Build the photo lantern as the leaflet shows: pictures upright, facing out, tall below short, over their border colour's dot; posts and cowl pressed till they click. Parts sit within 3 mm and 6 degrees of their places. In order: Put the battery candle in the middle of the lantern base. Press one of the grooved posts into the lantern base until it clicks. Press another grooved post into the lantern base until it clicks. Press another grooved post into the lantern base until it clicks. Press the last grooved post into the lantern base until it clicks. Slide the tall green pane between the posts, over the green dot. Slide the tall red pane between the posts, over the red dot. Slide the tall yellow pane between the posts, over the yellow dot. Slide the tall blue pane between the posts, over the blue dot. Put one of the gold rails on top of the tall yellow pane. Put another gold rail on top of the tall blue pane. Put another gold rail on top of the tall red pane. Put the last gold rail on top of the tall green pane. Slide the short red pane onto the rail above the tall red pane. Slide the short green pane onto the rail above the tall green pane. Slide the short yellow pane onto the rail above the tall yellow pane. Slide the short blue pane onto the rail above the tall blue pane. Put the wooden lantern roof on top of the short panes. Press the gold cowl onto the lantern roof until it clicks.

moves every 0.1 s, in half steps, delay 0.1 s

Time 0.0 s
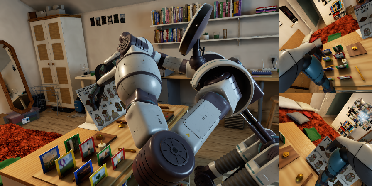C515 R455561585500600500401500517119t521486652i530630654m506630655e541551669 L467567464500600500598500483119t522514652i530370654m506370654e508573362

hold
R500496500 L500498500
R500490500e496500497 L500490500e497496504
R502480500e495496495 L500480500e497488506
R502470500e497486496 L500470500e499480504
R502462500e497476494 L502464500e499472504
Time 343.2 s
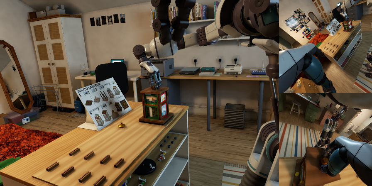C515 R518582596501600497548497413029t521533653i534584655m509582654e606509597 L524499325500600500558500419119t522514652i530370654m506370654e638474265

hold
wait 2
R500500500502500502500
R500502500
R500502500
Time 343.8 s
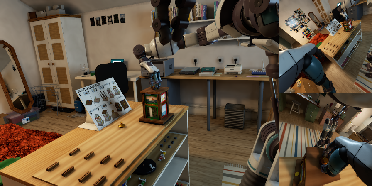C515 R518582596500600497548498413029t521533653i534584655m509582654e606509597 L524499325500600500558500419119t522514652i530370654m506370654e638474265

R500504500
R500506500
R500508500
R500510500
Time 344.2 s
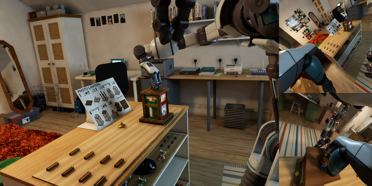C515 R518583596500600497548498413029t521533653i534584655m509582654e607509597 L524499325500600500558500419119t522514652i530370654m506370654e638474265

R500510500
R500510500
R500510500
R500508500
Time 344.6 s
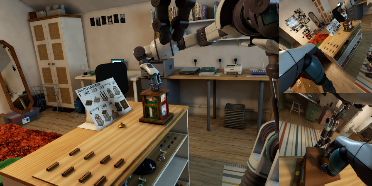C515 R518586596500600497549498413029t521533653i534584655m509582654e606510597 L524499325500600500558500419119t522514652i530370654m506370654e638474265

R500500500
hold
Ri497481494
hold
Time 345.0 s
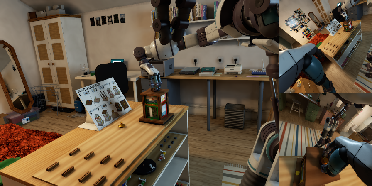C515 R518586596500600498549498413029t521533653i534584655m509582654e606510597 L524499325500600500558500419119t522514652i530370654m506370654e638474265

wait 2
R500498500t503528491i497483495m500486495
Rt501513497i499492498m500494498
Rt499500500i501500500m499500500
Rt500499500i500501500m500501500
hold
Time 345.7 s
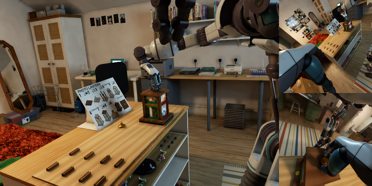C515 R518586596500600498548498413031t521531653i535584655m508582655e606510597 L524499325500600500558500419119t522514652i530370654m506370654e638474265

Ri499501500m500501500
Rt500499500i500502500m500502500
R500498500t500495500i500506500m500506500
R500492500t500493500i500507500m501508500
R500482500t500495500i499503500m501505500
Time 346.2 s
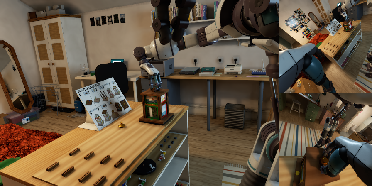C515 R518585596500600497548498413038t521529653i535588655m508586655e606510597 L524499325500600500558500419119t522514652i530370654m506370654e638474265

R500466500t500498500
R500454500
R500448500t500501500i500499500
R500450500500498500500
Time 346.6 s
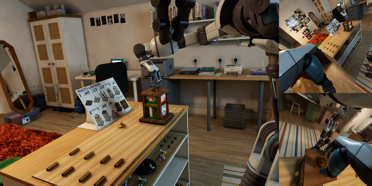C515 R518579596500600497549498413047t521524653i534592655m509591655e607508598 L524499325500600500558500419119t522514652i530370654m506370654e638474265

R500462500
R500476500
R500488500
hold
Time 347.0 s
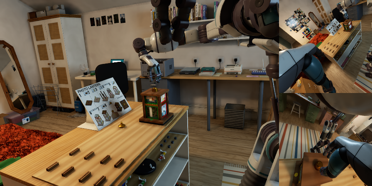C515 R518571596500600498549498413045t521525653i534591655m509591655e608506598 L524499325500600500558500419119t522514652i530370654m506370654e638474265

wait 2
Rt500499500i499502500m500499499
Rt500491502i498512502m499488493
Rt500477502i495524502m498469472
Rt500468500i493531499m499469455
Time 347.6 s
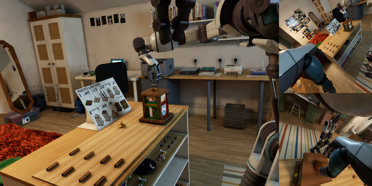C515 R518571596500600497549498413048t521522654i533595656m509587652e608505598 L524499325500600500558500419119t522514652i530370654m506370654e638474265

Rt501474497i491524496m498480453
Rt501483497i493514496m500493473
Rt500492498i496505498m501499487
Rm501500494
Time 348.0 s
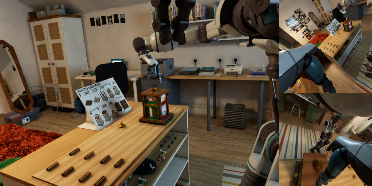C515 R518571596500600497549498413081t522490653i523627654m508555599e608505598 L524499325500600500558500419119t522514652i530370654m506370654e638474265

hold
R492500497500502500500t500508501i499496501
R481500493500504500500t500512502i499493502
R458500484500508500500t500511501i500490502
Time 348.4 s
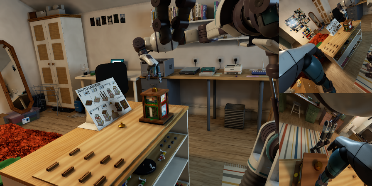C515 R518571596500600497549498413083t521488652i522628653m508555593e608506598 L524499325500600500558500419119t522514652i530370654m506370654e638474265

R434502477500512500500t500510500i500490501
R415504470502514500500t500509500i500490500
R406506465502516500500t500510500i500491500
R406516465502518500500t500510500i500490500e426542482
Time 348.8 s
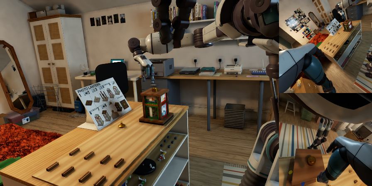C515 R506571592500600498542498409061t522503653i522615655m509555593e598513596 L524499325500600500558500419119t522514652i530370654m506370654e638474265

R412532468502520500500t500511500i500490500
R421552471502520500500t500510500i500491500
R431570474502518502500t500509500i500491500
R436582477502518502500t500509500i500490500
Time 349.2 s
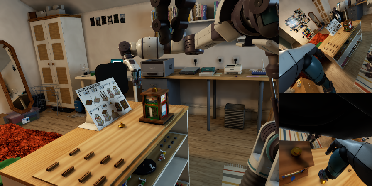C515 R488576585501600498530498405042t522516653i522602655m509555593e583522592 L524499325500600500558500419119t522514652i530370654m506370654e638474265

R438586478502518502500t500509500i501489500
R438588478502518502500t500509500i501489500
R438588478502518502500t500509500
R440588478502518502500t500503500i501493500e454536468
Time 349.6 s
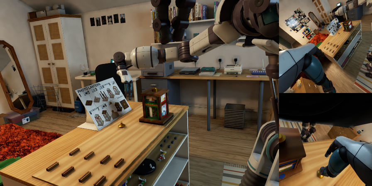C515 R475593580500600499518499402024t522527654i522589655m509555593e573532586 L524499325500600500558500419119t522514652i530370654m506370654e638474265

R442588480502518500500t500503500i500496500e454532466
R450582483504516503500t500502499i500496499m500500499
R461580487502512502500t501508498i501492498m500500497
R475564493502508502500t500502500i500500499m500499500
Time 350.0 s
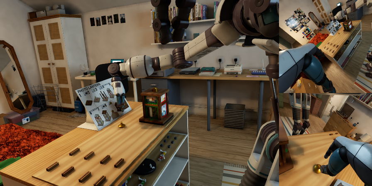C515 R463610576501600499506499400016t522532653i523582655m509555593e562539579 L524499325500600500558500419119t522514652i530370654m506370654e638474265

R488546496i500503501m500500501
R498524500i499504501
R502510502
hold
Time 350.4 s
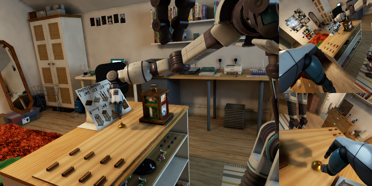C515 R460620574500600499502499400014t522534653i523582655m509554593e558543574 L524499325500600500558500419119t522514652i530370654m506370654e638474265

hold
hold
R500508500
R502516500
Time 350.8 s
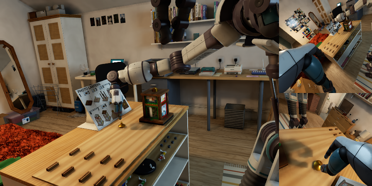C515 R460620575500600500502500400014t522534653i523582655m509554593e559543575 L524499325500600500558500419119t522514652i530370654m506370654e638474265

R502528498
R502536498502500500500
R500542498
R500540498
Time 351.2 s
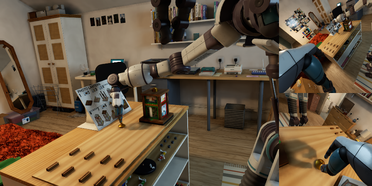C515 R460627574500600500502500400014t522534653i523582655m509555593e558545573 L524499325500600500558500419119t522514652i530370654m506370654e638474265

R500530500
R500518500
R500508500
hold
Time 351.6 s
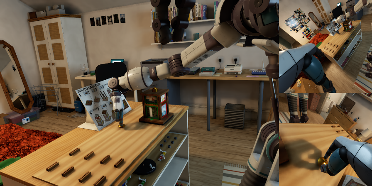C515 R460632574500600500502500400014t522534653i523582655m509555593e557548571 L524499325500600500558500419119t522514652i530370654m506370654e638474265

hold
hold
Rt500504500i501497500
Rt500506500i501495500
hold
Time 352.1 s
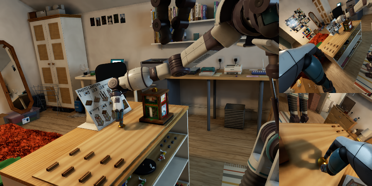C515 R460632574500600500502500400011t522536653i523581655m509555593e556548571 L524499325500600500558500419119t522514652i530370654m506370654e638474265

Rt499505500i500495500
Rt499500500i500499500
Rt500504499i500495499m500500499
Rt501505498i501495498m500500496
Rt501507498i501494498
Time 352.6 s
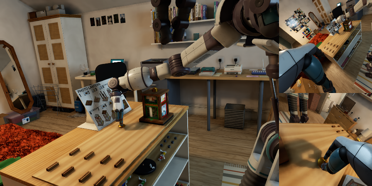C515 R460632574500600500502500400005t521540653i524577655m509555592e557548571 L524499325500600500558500419119t522514652i530370654m506370654e638474265

R500498500m500500496
R500494500t500504499m500500497
R500484500
R500472500m500500498
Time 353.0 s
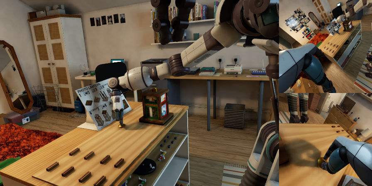C515 R460631574500600500502500400001t522543652i524574654m509555587e557548571 L524499325500600500558500419119t522514652i530370654m506370654e638474265

R500466500t500504499i500496499
R500470500t501505499i501495499m500500498
R500480502t501506499m500500498e503486508
Rt501507498i501494498m500500497
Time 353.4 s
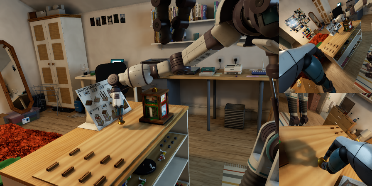C515 R460625574499600501502501400001t522543652i524574654m509555585e558546573 L524499325500600500558501419119t522514652i530370654m506370654e638474265

R500498500t501508498i501492498
Rt501509498i501491498m500500497
Rt501509497i501491497
Rt501511497i501489497
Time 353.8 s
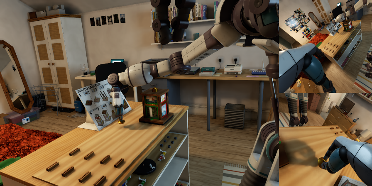C515 R460625574500600501502501400000t522544653i524573654m509555582e559545574 L524499325500600500558500419119t522514652i530370654m506370654e638474265

R500498500t502512496i502488496
R500498500t502513496i502487496m500500501
R504492501t502514496
R508486503500498500500t502515495i502486495
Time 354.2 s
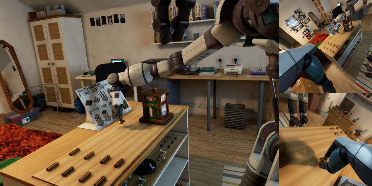C515 R460624574500600500502500400000t522544653i524573654m509555582e559545574 L524499325500600500558500419119t522514652i530370654m506370654e638474265

R517470506500494500500t502516495i502485495
R529454512500492500500i503483494
R538436515500490500500t503517494
R542428516498490500500t503518494i503482494m500500499
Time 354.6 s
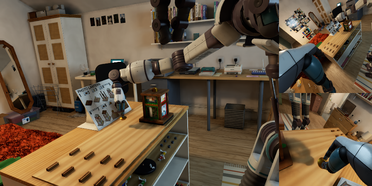C515 R464617576499600501506501400000t522544653i524573654m509555582e563542577 L524499325500600500558501419119t522514652i530370654m506370654e638474265

R545424514498488500500t503519493i503481493
R545424514498488498500
R544424516498488498500t503521492i504480492m500501499e536460529
R544422516498490498500t503522492i504479491e536458529
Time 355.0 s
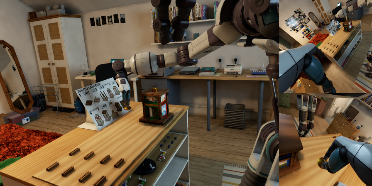C515 R473602579499600501514501401000t522545652i524573654m509555581e572536584 L524499325500600500558501419119t522514652i530370654m506370654e638474265

R544422516498490498500i504478491m500500499e537458527
R544424516498488498500t503523492i503477491m500500499
R544422518498488500500
R544422516498488500500
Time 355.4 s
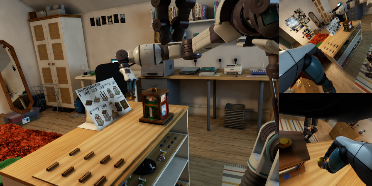C515 R482586582499600501522501402000t522545653i524572654m509556580e580528589 L524499325500600500558500419119t522514652i530370654m506370654e638474265

R546428516500488498500
R548434519500488498500
R556448522498488498500
R565464525498488500500
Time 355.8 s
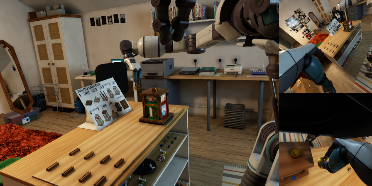C515 R492572586499600501530501405000t522545653i524573654m509556580e587520593 L524499325500600500558500419119t522514652i530370654m506370654e638474265

R575484528498488498500
R583494531500490498500
R581502529500490500500
R575504528500490500500
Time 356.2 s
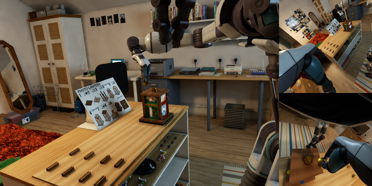C515 R508569592499600501537501407000t522545653i524573654m509556580e599512597 L524499325500600500558501419119t522514652i530370654m506370654e638474265

R558512520498492498500
R541518514498494498500
R519520507
R507516505
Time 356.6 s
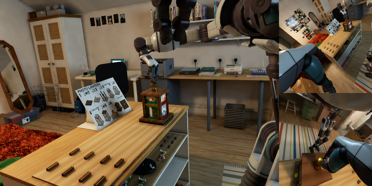C515 R519572595499600500543500409000t522545653i524573654m509556580e609505598 L524499325500600500558501419119t522514652i530370654m506370654e638474265

hold
R500504500
Rt504523491m500500499
hold
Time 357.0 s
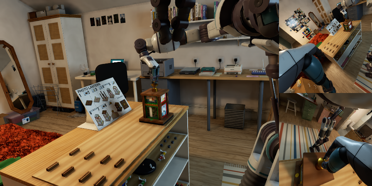C515 R519574596500600500542500409000t522545653i524573654m509556580e610504598 L524499325500600500558500419119t522514652i530370654m506370654e638474265

hold
R500502500
R500504500
R500506500
R500506500
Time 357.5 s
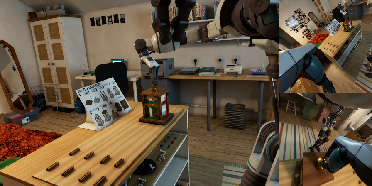C515 R519574595500600500542500409000t522545653i524573654m509556579e610505598 L524499325500600500558500419119t522514652i530370654m506370654e638474265

R500508500
R500510500
R500512500
R500510500
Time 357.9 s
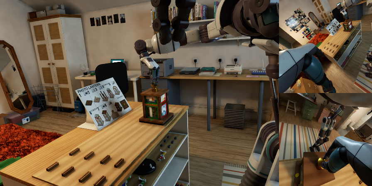C515 R519576595500600500542500409000t522545653i524573654m509556579e610505598 L524499325500600500558500419119t522514652i530370654m506370654e638474265

R500510500
R500512500
R500512500
R500516500
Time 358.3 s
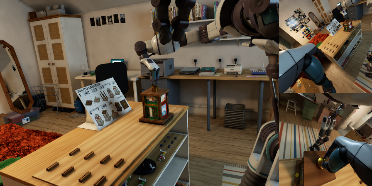C515 R519577596500600500542500409000t522545653i524573654m509556579e609506598 L524499325500600500558501419119t522514652i530370654m506370654e638474265

R500520500
R500524502
R500528502t502524491
R500502502
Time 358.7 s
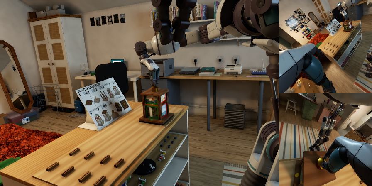C515 R519578595500600499542500409000t522544653i524572654m509556579e609506598 L524500324500600501558501419119t522514652i530370654m506370654e638474265

hold
hold
hold
hold
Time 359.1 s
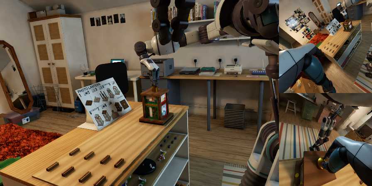C515 R519578596500600499542499409000t521544653i524572654m509556579e609506598 L524499325500600500558500419119t522514652i530370654m506370654e638474265

hold
Rt502517494i503484494
R500500500t501505499i501495499
Rt500499500i500501500
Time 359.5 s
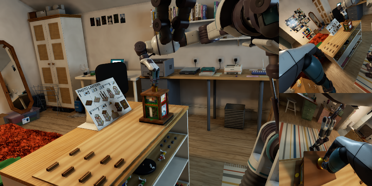C515 R519578595500600499542499409000t521544653i524572654m509556579e609506598 L524499324500600500558501419119t522514652i530370654m506370654e638474265

hold
Ri500501500
Rt500500499i500501500
Rt500497500i499503500
Rt500492500i498508500m500500502
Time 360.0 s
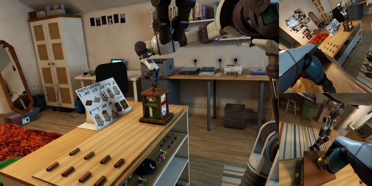C515 R519578595500600500542500409003t521541653i524574655m509556579e609506598 L524499325500600500558501419119t522514652i530370654m506370654e638474265

R500492500t500492500i498509500m500499509
R500482500t500495500i499505500m500499506
R500466500i500501500m500497506
R500454502m500498505
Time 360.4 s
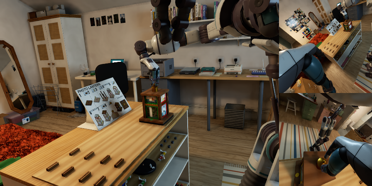C515 R519576595500600500542500409014t521534653i523583655m509555585e610505598 L524499325500600500558500419119t522514652i530370654m506370654e638474265

R502446512
R505448525m500500503
R509456550m500501502
R512464572
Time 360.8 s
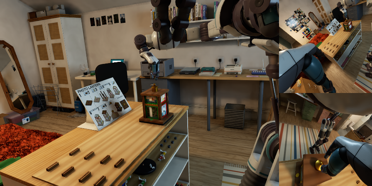C515 R519566598499600500542500409014t521533653i523582655m509552590e611503598 L524499325500600500558501419119t522514652i530370654m506370654e638474265

R514472591m499501502
R516478593m499501502
R512484572e484500500
R508490547e488492500
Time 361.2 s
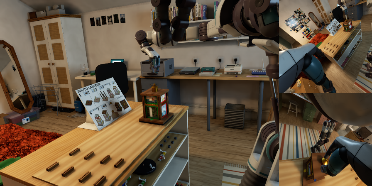C515 R522560614499600499542500409014t521533653i523582655m508553593e609503598 L524499325500600500558501419119t522514652i530370654m506370654e638474265

R506492533e492482501
R506494531e492480501
R506492531e494474501
R506494531e492478501
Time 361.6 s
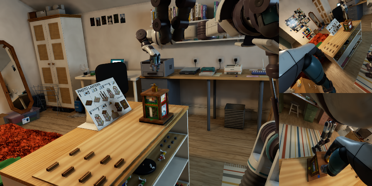C515 R523558623499600500543500410014t521533653i523582655m508554593e606501598 L524499325500600500558501419119t522514652i530370654m506370654e638474265

R506494533e490478501
R506494533e492480499
R504492531e488478500
R504492529e490478499
